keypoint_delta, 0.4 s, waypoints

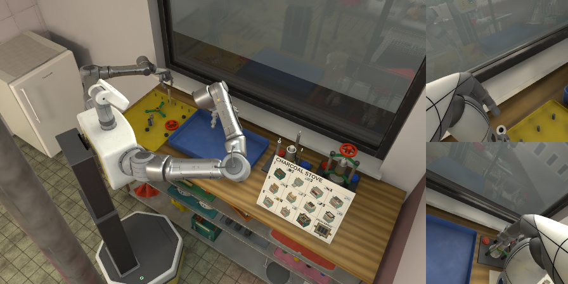R 36 1152 1194, 0 100 0, 82 0 57, 104, tips 9 -10 133, 25 112 135, 6 113 135, -11 113 131. L -309 1458 1847, 24 94 -24, -72 0 -70, 20, tips 14 -26 134, 17 -76 136, 7 -47 80, -11 -43 71. Base. Camera 2407, -1 74 67, 100 1 0

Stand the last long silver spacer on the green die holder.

R500500500t500500500m500500500r500500500 L499530503503499504497499497t501500500i500500500m500500500r500500500 B500500500
